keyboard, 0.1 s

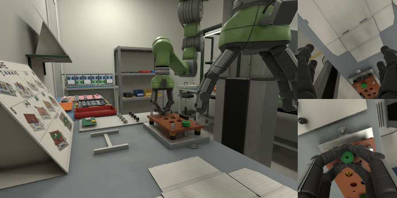R 54 157 664, 0 100 0, 100 0 9, 0, tips 19 -5 146, 18 6 145, -18 3 145, -18 -3 146. L 164 55 271, 0 100 0, -98 0 19, 126, tips 18 74 147, 18 -74 147, -18 -74 147, -18 74 147. Base. Camera 228, 0 16 99, 100 1 0

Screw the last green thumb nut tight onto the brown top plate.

R> w1 e13
